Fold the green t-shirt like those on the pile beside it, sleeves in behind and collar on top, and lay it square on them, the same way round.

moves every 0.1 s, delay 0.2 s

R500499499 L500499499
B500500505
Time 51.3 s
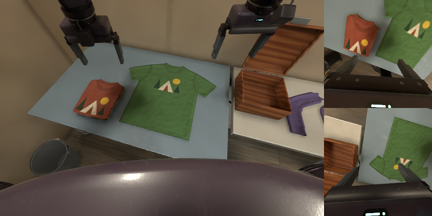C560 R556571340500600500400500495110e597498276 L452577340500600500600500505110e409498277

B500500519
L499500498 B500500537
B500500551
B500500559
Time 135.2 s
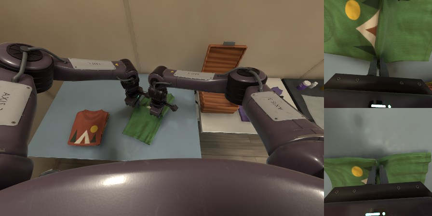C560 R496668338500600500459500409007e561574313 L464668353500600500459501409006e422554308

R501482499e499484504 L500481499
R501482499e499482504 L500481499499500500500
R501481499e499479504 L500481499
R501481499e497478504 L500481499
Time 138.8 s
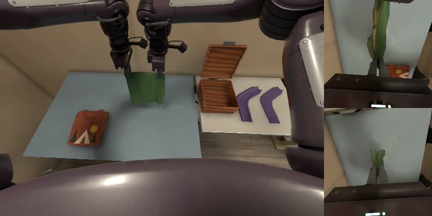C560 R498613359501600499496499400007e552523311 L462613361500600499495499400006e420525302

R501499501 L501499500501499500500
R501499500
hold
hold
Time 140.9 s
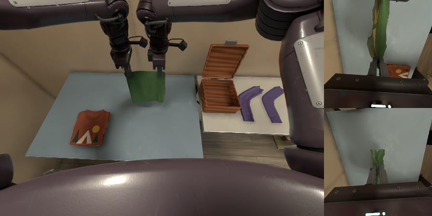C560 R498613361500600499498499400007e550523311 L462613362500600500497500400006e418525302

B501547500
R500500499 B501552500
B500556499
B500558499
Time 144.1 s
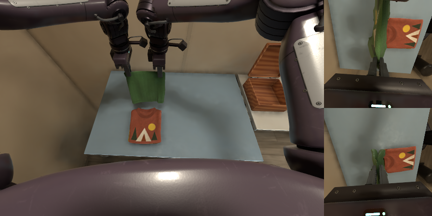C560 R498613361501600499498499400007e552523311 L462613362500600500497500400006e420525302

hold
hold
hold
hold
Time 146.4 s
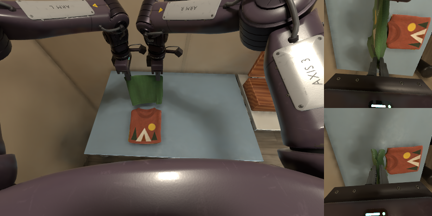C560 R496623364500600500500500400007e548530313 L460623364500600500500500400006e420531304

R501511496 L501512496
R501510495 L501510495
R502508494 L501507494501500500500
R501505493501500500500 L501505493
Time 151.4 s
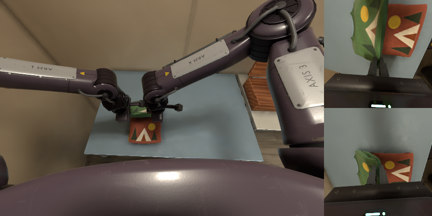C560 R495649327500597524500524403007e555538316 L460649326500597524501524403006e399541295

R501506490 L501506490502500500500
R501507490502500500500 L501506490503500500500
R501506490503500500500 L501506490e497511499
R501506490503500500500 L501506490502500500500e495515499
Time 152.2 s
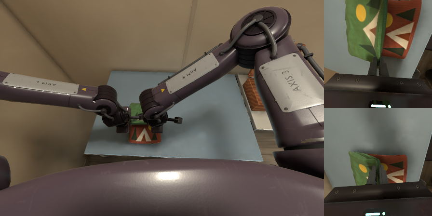C560 R495655319500595531500531405007e550544316 L460655318500595531501531405006e397549294

R501506490 L501506490503500500500e497511497
R502506490502500500500 L501507490e496513496
R501506491503500501500 L501506491503500500500e497512496
R501507490503500500500 L501507490e498510497
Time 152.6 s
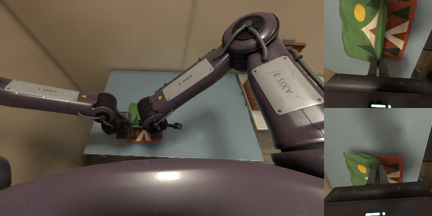C560 R495658315500594534500534406007e547546316 L460658314500594534501534406006e395553293

R501507490503500500500 L501506490502500500500e499508497
R500506491 L501506491503500501500e499511498
R501507490502500500500 L501507490503500500500e497512495
R501506491503500500500 L501506491503500500500e496511494
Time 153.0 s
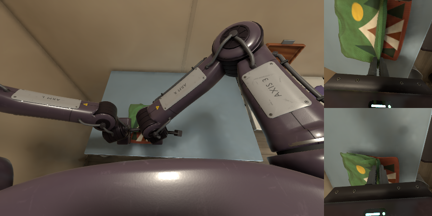C560 R495662311500593537500537407007e543550316 L460662311499593538500538407006e395558292

R501506491503499500500 L501506491e496512494
R501506491503500500500 L501506491502500500500e498508496
R501506491e497514499 L501506491503500500500e499505498
R501505492502500500500e502516499 L501505492e498506497
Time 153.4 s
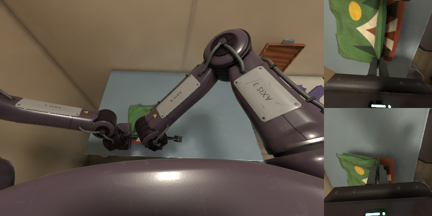C560 R495665307500591541500541409007e539553315 L460665307500591541500541409006e393563290

R501505493502500500500e501514499 L501504493502500500500e496507494
R501504494502500500500e499509499 L501503494e496506494
R501503495 L501503495501500500500e497506495
R501502496 L501502496e498504496
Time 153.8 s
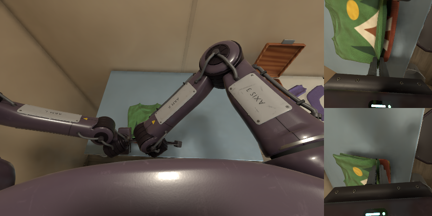C560 R495667304500590543500543410007e538559314 L460667304499590543500543410006e392566288

R501501497501500500500 L501501497501500500500
hold
hold
L501500499
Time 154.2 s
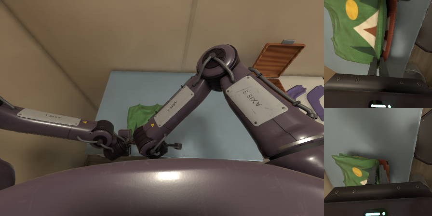C560 R496668304500590544500544410007e537561314 L460668303500590544500544410006e391567287

hold
R501500498
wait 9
R501500497 L501500497
R501501494 L501500495
R501501494499499500500 L501500494
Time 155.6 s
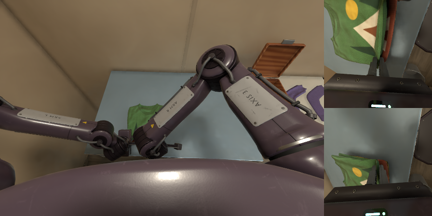C560 R496668303500590544500544410007e537561314 L460668303500590544500544410006e391567287

R502500495499500500517 L501500495499500500518
hold
hold
hold
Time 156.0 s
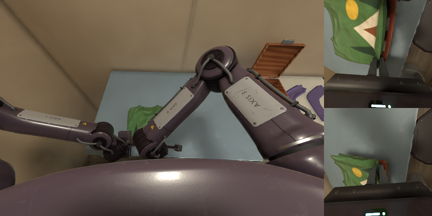C560 R496668302500590544500544410007e537561314 L460668301500590543500543410006e391567287

hold
hold
R501500499500500500510 L501500499501500500510
R501499498 L501499497
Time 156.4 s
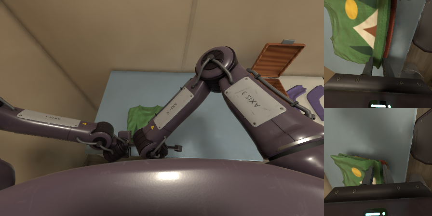C560 R496669301500590543500543410024e537561314 L460668301500590543500543410024e391567287

R500499495 L501499495
R500499493 L501499494
R501499492 L501499493
R501498492 L501498491
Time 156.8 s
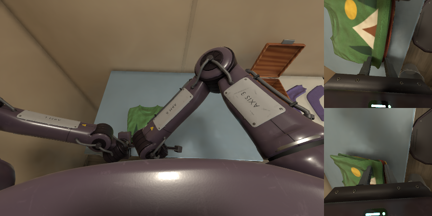C560 R496669300500590543500543410034e536562314 L460668300500590544500544410034e391567287

R501497491 L501497490
R501496489 L501496490499500500500e499501498
R501495489498500500500 L501495489498500500500e498503496
R501494489497500500500 L501494489496500500500e497505494
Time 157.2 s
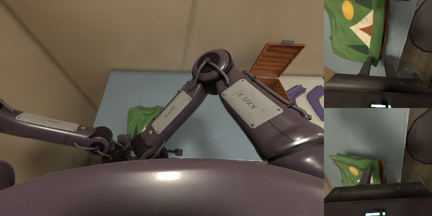C560 R496667296500590543500543410034e534563313 L460667296500590543500543410034e390568286

R501492490496500500503 L501492490495500500503e497506492
R501488491494500500500 L501489491495500500500
R501485493493500500506 L501485493494500500506
R501481496492500500500e514478506 L502480496491500501500
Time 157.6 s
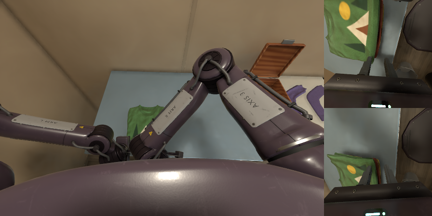C560 R496664292500593537500537407036e537561314 L460664292500593537501537407037e389570283

R501476498490500500505e516467507 L502476498489500501505
R501472500488500500500e526469506 L500472501488500501500e503477511
R501472501487500500500e531478506 L500472502488500500500e503468510
R501482500492500500500 L501482500492500500500e503476507
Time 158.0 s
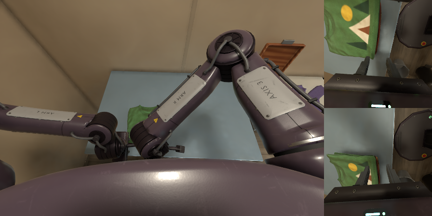C560 R496654291500597523500523403045e544550316 L460654291500597522500522403045e390565287

Le502492502
hold
hold
hold
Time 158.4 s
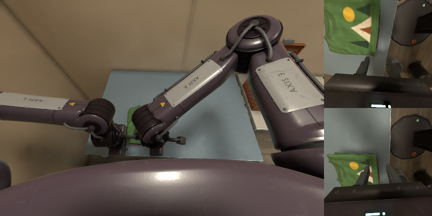C560 R496649292500599516500516401045e549546317 L460649292500599515500515401045e391559289

R501500500
R503499500500500500503 L500498500500500501503
R506497501499500500500 L498496501e498494500
R510494502499500500508 L495494502499500500508e493491494
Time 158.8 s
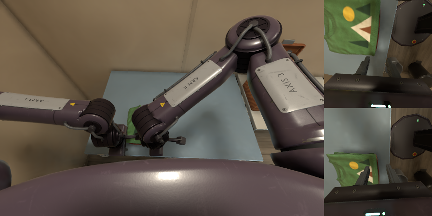C560 R496649292500599515500515401045e550546317 L460649292500599515500515401045e391559289

R515491504499500501500 L491491504e488490488
R519489505498500501507 L488488505499500500507e486488485
R522487506498500500500 L487487506498500500500e485487484
R524486506498500500507 L486486507498500500507e486486483
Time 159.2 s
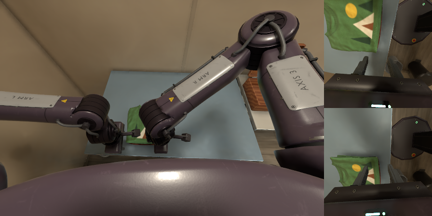C560 R502646294499599513500513401060e559543317 L456646294500599514500514401060e387554284

R524486507498500500500 L485486507498500500500
R524487507498500500507 L485486506498500500507
R524487507498500500500 L485486507498500501500
R524486507498500499507 L485486507498500501507e493489487
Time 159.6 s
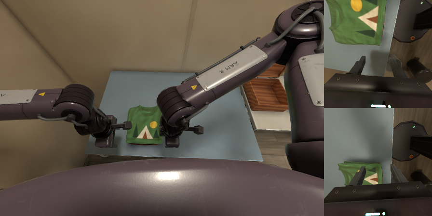C560 R512640297499599510500510401074e573539314 L449640297500599510500510401074e380549276

R524486507498500499500 L485486507498500500500
R524487507498500500507 L485486506498499500507
R524487507498500500500 L485486506498499500500e496490488
R524486506498500500507 L486485507498500500507e497488490
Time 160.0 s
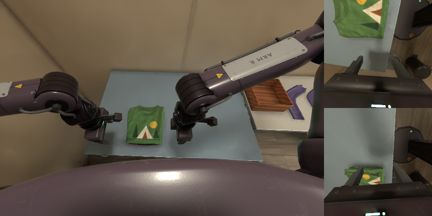C560 R522634301500600507500507400088e588535309 L442634300500600507501507400088e377546269

R524486506497500500500 L485485507498500501500e498491492
R523487507497500500507 L485486506498500501507e498492492
R523487507 L485487507498500500500e499490492
R522487506498500500506 L485487507498500500506
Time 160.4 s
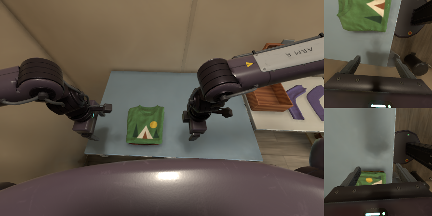C560 R532628304499600503500503400102e601532300 L435627304500600504501504400102e375541263

R520488506 L487487505498500500500
R517490505499500499500e511494487 L490490504
R511493503499500499500e506491492 L493493503499500501500
R506496501e502494496 L495496501
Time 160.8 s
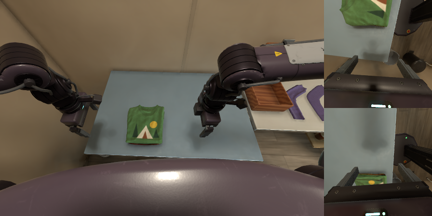C560 R541623307499600500501500400108e609530292 L429622307500600501501501400108e374540260

Re500497499 L498498500e501495502
hold
hold
hold
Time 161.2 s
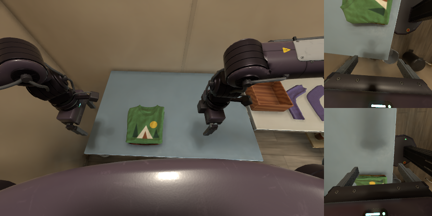C560 R542622308500600500501500400108e610529291 L427621307499600500501500400108e374538260

hold
hold
R500500500
hold
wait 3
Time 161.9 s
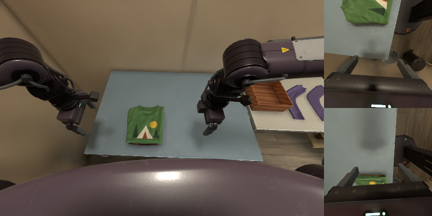C560 R542622308500600500501500400108e610529291 L427621307499600500501500400108e374538260

hold
hold
hold
hold
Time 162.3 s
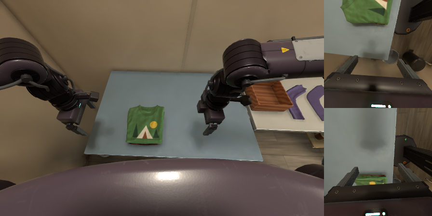C560 R542622308500600500501500400108e610529291 L427621307499600500501500400108e374538260

hold
hold
hold
hold
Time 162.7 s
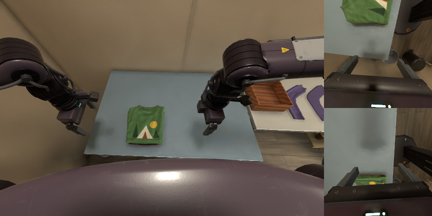C560 R542622308500600500501500400108e610529291 L427621307499600500501500400108e374538260

done
